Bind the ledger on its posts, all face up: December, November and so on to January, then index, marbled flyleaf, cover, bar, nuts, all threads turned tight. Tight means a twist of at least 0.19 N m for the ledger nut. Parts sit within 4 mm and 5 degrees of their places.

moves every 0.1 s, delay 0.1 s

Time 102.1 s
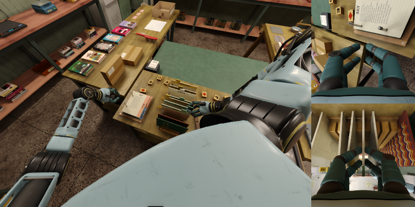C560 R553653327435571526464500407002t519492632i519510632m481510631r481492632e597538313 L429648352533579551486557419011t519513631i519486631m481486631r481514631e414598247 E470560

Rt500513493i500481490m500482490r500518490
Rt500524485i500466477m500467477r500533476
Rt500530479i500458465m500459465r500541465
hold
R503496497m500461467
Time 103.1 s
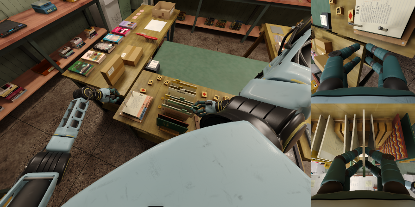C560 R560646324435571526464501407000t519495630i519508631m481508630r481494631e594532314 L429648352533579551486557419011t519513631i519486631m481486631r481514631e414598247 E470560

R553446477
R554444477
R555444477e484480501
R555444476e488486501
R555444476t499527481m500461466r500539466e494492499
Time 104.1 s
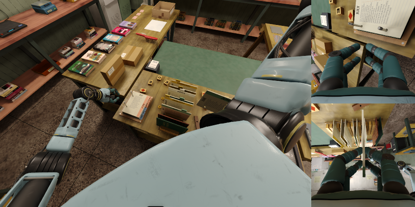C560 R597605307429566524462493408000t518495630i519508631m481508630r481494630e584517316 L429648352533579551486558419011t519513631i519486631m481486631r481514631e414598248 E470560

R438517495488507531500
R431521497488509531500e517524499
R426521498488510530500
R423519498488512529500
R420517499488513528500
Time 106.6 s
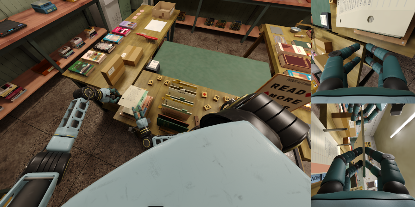C560 R467650328459483590510402486000t519495630i519508631m481508630r481494630e554618275 L430649352533579551486558419011t519513631i519486631m481486631r481514631e415598247 E470560

R504515498489501491500
R504511499491501493500
R502507499t500526483i500459464m500460465
R501503499497500498500
R501501499
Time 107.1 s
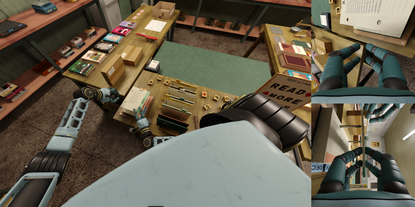C560 R468656328460499591500400499000t519494630i519508631m481508630r481494630e556618272 L430649352533579551486558419011t519513631i519486631m481486631r481514631e415598248 E470560

hold
hold
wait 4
R501499500
hold
hold
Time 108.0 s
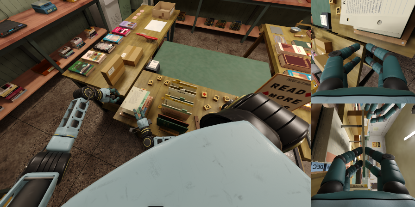C560 R468656328459500591500400500000t519494630i519508630m481508630r481494630e557618272 L430649352533579551486558419011t519513631i519486631m481486631r481514631e415598248 E470560

hold
R498500501
R496501503
R494502503499501500500
R495502502
R496501499499500499500
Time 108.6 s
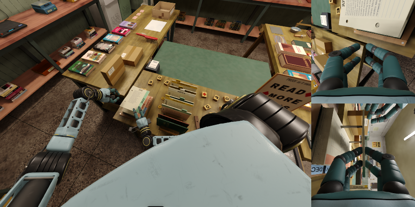C560 R467656329460501592500400500000t519494630i519508630m481508630r481494630e555618273 L430649352533579551486558419011t519513631i519486631m481486631r481514631e415598248 E470560

R498501498499500499500
hold
R500502498499500500500
R501504499497500499500
R501506499496500499500
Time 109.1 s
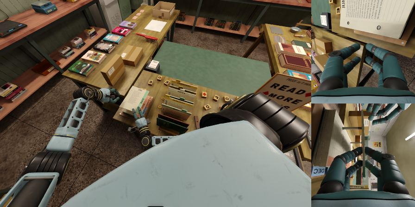C560 R466657329460502592499400502000t519494630i519508630m481508630r481494630e554618272 L430649352533579551486558419011t519513631i519486631m481486631r481514631e415598248 E470560

R501505500
hold
hold
R500500499
Rt500525484m500460464
hold
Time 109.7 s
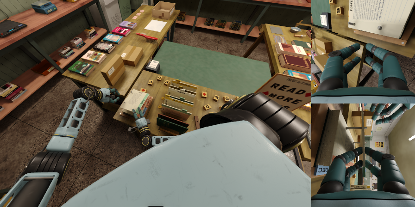C560 R466659329460506592498400505000t519494630i519508630m481508630r481494630e554618272 L430649352533579551486558419011t519513631i519486631m481486631r481514631e415598248 E470560

R501500499499500499500t500514493i500476485m500476485r500523486
R501500499498500499500t500501500i500501500m500500501r500501500
R501502500496500498500t500498500i500502500m500502500r500498500
R501503500493500497500t500496500i500504500m500504500r500496500
R501506500490500495500t500494499i500504499m500505499r500494499
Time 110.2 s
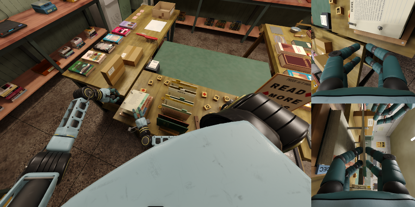C560 R466660329460509591496400508002t519492631i519511631m481510631r481492631e555618271 L430649352533579551486558419011t519513631i519486631m481486631r481514631e415598248 E470560

R501507499487500494500t500493500i500505500m500505500r500493500e506500496
R501509499484500493500t500496500i500502500m500502500r500496500
R500510499481500492500
R500510498481500492500
R501509495482500493500
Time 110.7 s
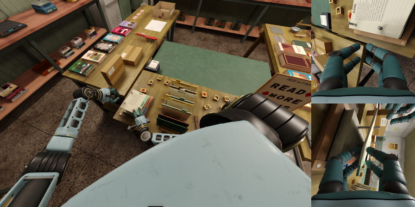C560 R466664329463532587487405529012t519486630i519515631m481514631r481485631e557618269 L430648352533579551486558419011t519513631i519486631m481486631r481514631e415598248 E470560

R504506489486500494500
R508504481
R511495477498499499500
R513482477502497500500
R513466483507493501500
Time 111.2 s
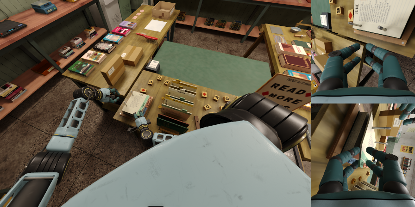C560 R469665323464547581481412542012t519486630i519514631m481514631r481485631e559617265 L430648352533579551486558419011t519513631i519486631m481486631r481514631e415598248 E470560

R514452491513487502500
R517443498519483503500
R521439501523479503500
R525440501525477502500
R529444499526476500500e558460541
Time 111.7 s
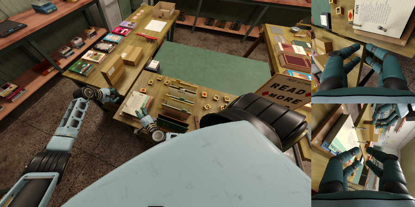C560 R475644321446529579477405519012t519486630i519514631m481514631r481486631e576612267 L430648352533579551486558419011t519513631i519486631m481486631r481514631e415598248 E470560

R534450497526476498500
R539459495526476496500
R544469493525476494500
R550478491525477491500
R556484490524478488500
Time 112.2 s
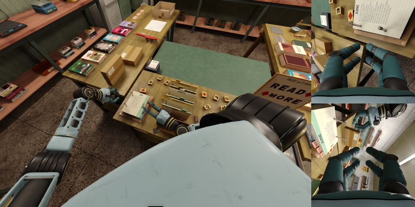C560 R490626319422507562473407476012t519486630i519514631m481514631r481486631e599591285 L430649352533579551486558419011t519513631i519486631m481486631r481514631e414598248 E470560

R562488489523479485500
R567488487522480483500
R571489486521481481500
R574488486521483479500
R576489486520485477500
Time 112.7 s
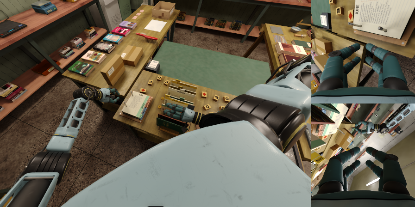C560 R517621313409512540465428440012t519486630i519514631m481514631r481486631e604554305 L429649352533579551486557419011t519513631i519486631m481486631r481514631e414598248 E470560

R576491487519486475500
R575495489518487474500
R569501492518488474500
R562509497517488473500
R550521503515489472500
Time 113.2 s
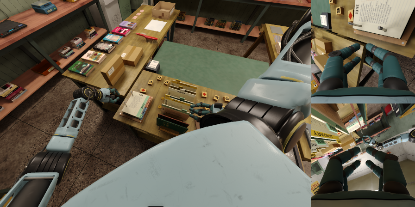C560 R548620309411536528458461418012t519486630i519514631m481514631r481486631e591529316 L429649352533579551486557419011t519513631i519486631m481486631r481514631e414598248 E470560

R537533511514489470500
R522544517512491470500
R510550521510492472500e504507500
R500547520507494477500
R494536515505496485500
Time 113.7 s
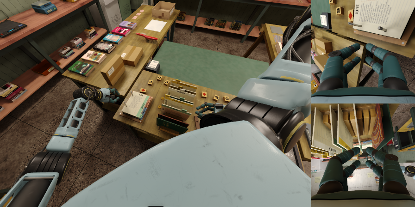C560 R560637315428564525462493408012t519486630i519514631m481514631r481486631e590527316 L429648352533579551486557419011t519513631i519486631m481486631r481514631e414598248 E470560

R492523509503498491500
hold
hold
R499500499
hold
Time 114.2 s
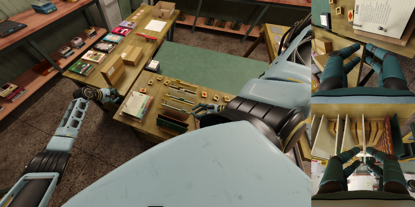C560 R558645318434571526464500407012t519486630i519514631m481514631r481486631e593530315 L429648352533579551486557419011t519513631i519486631m481486631r481514631e414598247 E470560

hold
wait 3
R499499497
hold
hold
hold
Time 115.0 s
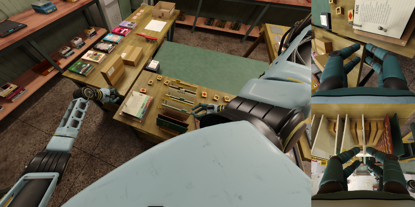C560 R558645318434571526464500407012t519486630i519514631m481514631r481486631e593530315 L429648352533579551486557419011t519513631i519486631m481486631r481514631e414598247 E470560

R500500499
hold
R499500499
R495504500
R490509501501500500500
R484514503502500499500
R481517504503500499500
R481516503503500499500
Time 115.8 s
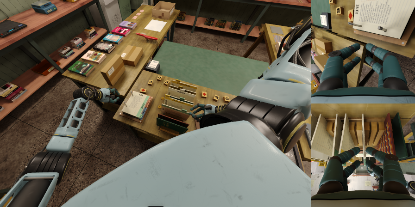C560 R555648319434571526464501407012t519486630i519514631m481514631r481486631e595533314 L429648352533579551486557419011t519513631i519486631m481486631r481514631e414598247 E470560

R484514502
R490508501
R495504500501500499500
hold
hold
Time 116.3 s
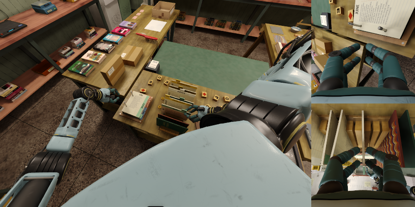C560 R550653320435571528464504407012t519486630i519514631m481514631r481486631e599539312 L429648352533579551486557419011t519513631i519486631m481486631r481514631e414598247 E470560

hold
hold
Rt500503500i500496500m500496500r500505500
hold
Rt500503500i500496500m500496500
Rt500503500i500496500m500496500r500505500
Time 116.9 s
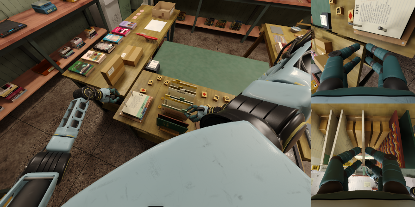C560 R550653320435571528464505407007t519488630i519511631m481511631r481489631e599539312 L429648352533579551486557419011t519513631i519486631m481486631r481514631e414598247 E470560

Rt500503500i500496500m500496500r500505500
Rt500503500i500496500m500496500r500502500
Rt500499501i500499500m500499500
Rt500510495i500483491m500482490r500519490
Rt500521487i500468478m500467477r500534476
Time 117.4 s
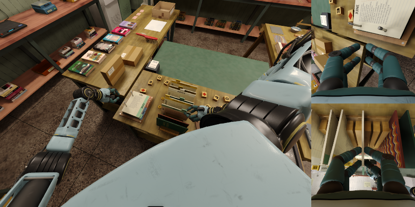C560 R550653320435571528464505407002t519490631i519509631m481509632r481491632e599539312 L429648352533579551486557419011t519513631i519486631m481486631r481514631e414598248 E470560

Rt500528480i500460466m500459465r500541464
R503496497t500526482i500462468m500460467
R509490495r500540466
R520479491
R531468486
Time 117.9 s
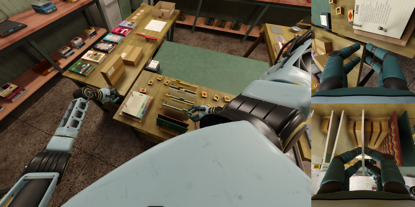C560 R551652320435571528464505407000t519493629i519507630m481507630r481493630e598538312 L429648352533579551486557419011t519513631i519486631m481486631r481514631e414598247 E470560

R541458482e474464512
R548451479e471464511
R552447478e472468509
R554444477e476474506
R554444477e481480504
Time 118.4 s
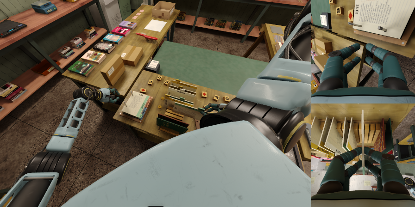C560 R570633313436571529464505407000t519493629i519507630m481507630r481493630e588524316 L429648352533579551486557419011t519513631i519486631m481486631r481514631e414598247 E470560

R555444477e487486502
R555444477e493492500
R554443476500500502500e499496498
R538452478498501507500e505502497
R509470483494504517500e510508497
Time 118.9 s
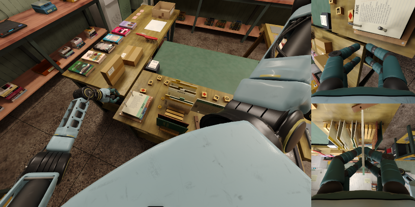C560 R593610304436571529464505407000t519493629i519507630m481507630r481493630e582518317 L429649352533579551486557419011t519513631i519486631m481486631r481514631e414598247 E470560

R478491489490506525500e514513497
R455507494489507530500e516517497
R442516498489508531500
R434520501489509531500
R429521502488510531500
